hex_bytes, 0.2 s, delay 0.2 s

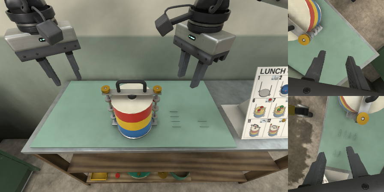R 116 204 265, 1 100 0, -46 0 89, 40. L -201 203 264, 0 100 0, -86 0 -51, 40. Base. Head 0 46. Camera 519, 0 72 69, 100 0 0

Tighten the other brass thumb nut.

done
